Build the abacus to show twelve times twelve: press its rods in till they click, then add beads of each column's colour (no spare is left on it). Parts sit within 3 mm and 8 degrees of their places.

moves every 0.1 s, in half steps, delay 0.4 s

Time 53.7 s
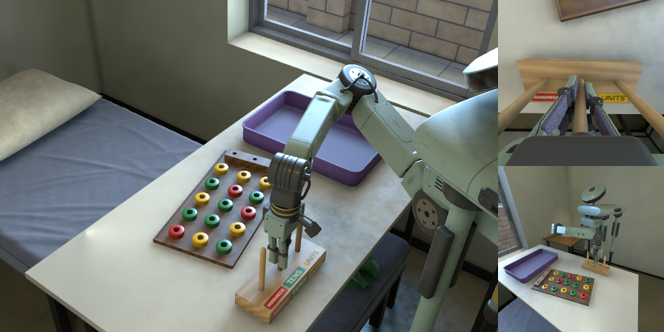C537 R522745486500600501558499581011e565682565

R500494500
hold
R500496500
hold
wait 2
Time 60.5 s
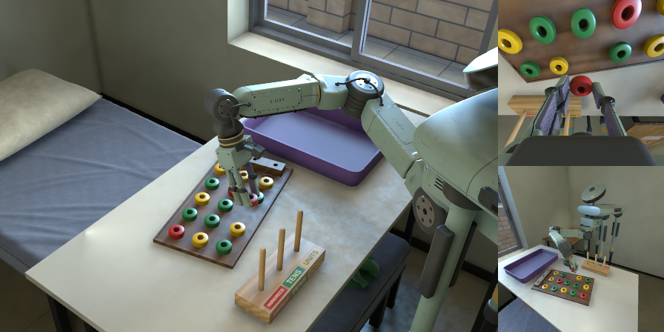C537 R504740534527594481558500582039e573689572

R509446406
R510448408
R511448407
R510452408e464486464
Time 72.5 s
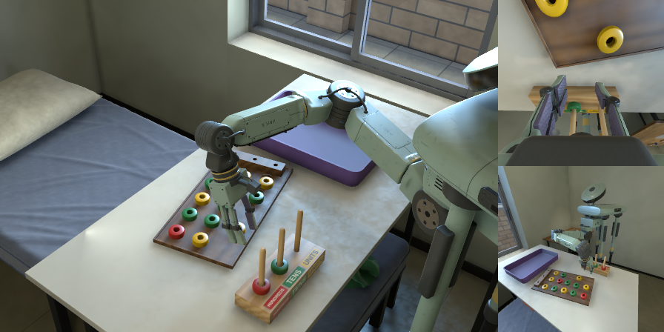C537 R501745507528594479558500581050e561693567

R453512558
R465508542
R482506520
R494502506
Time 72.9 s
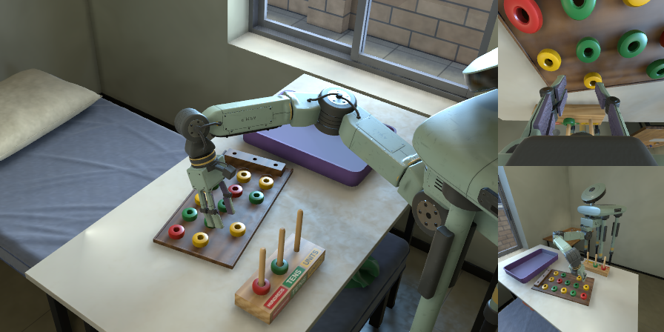C537 R487748524528594479558500581050e556696563

hold
R500500500
hold
hold
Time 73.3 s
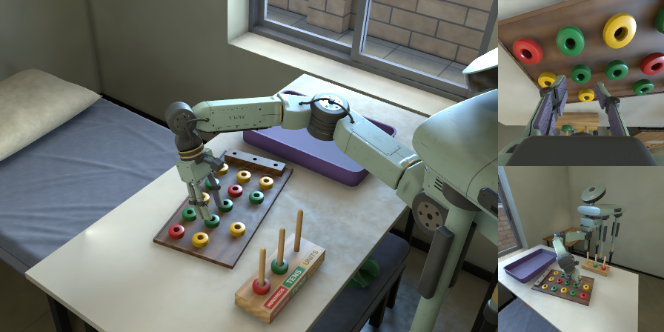C537 R480750533528594479558500581050e551698560

hold
R498516499
R498532499
R500540500
R499534502
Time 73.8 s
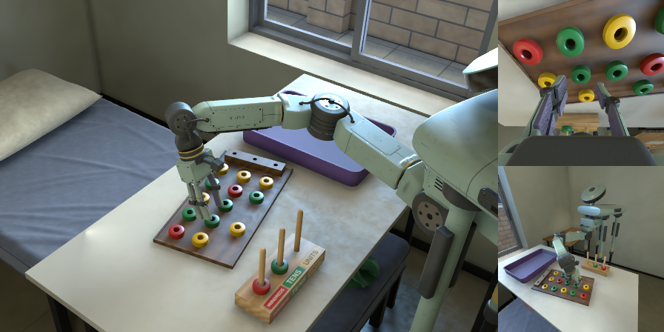C537 R480750533528594480558500581050e551698560

R500520500
hold
R500500500
hold
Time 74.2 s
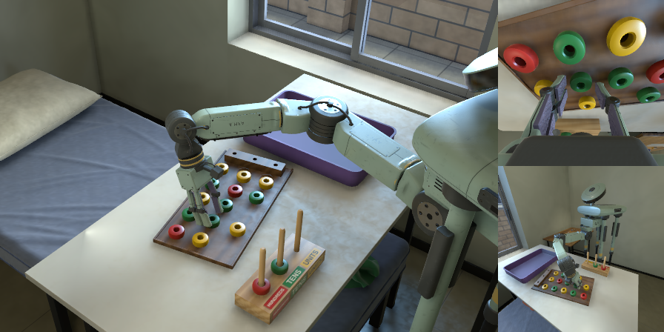C537 R479756533528594480558500581050e551701560

R500500500500500500460
R500500500500500500460
R500500500500500500460
R500500500500500500460
R500500500500500500490
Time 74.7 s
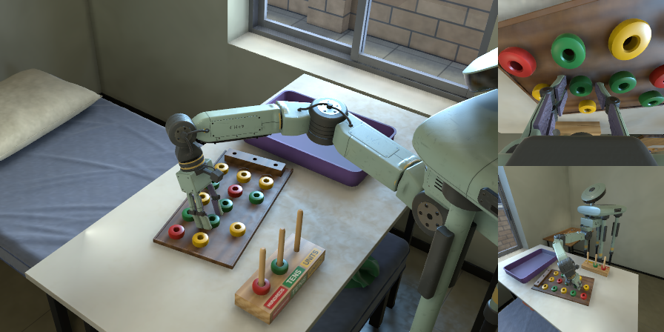C537 R479758533528594480558500581050e551702561

R500500500500500500490
R500500500500500500490
hold
R500496500
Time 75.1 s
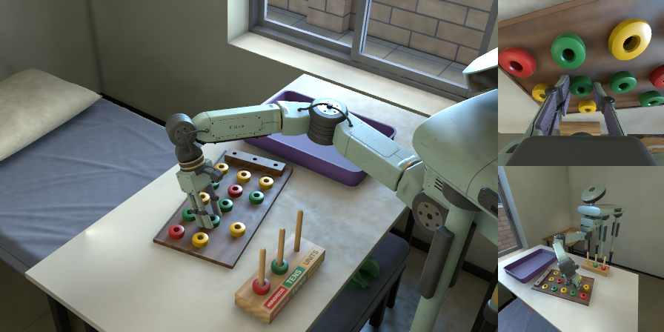C537 R479758533528594480558500581039e551702561

R500474500
R501446498e503462495
R514422485e512436496
R528412468e522432500
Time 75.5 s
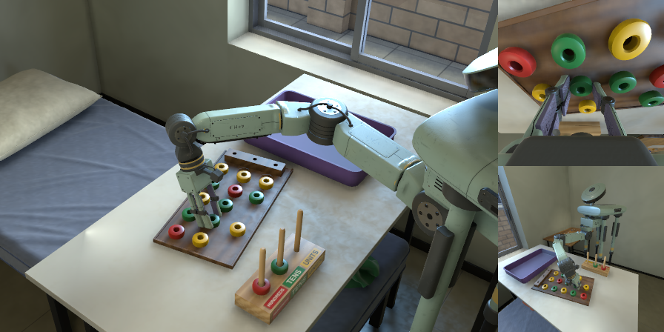C537 R479758533528594480558500581039e551702561

R544420450e529446507
R557430439e536454511
R563438433
R564440432
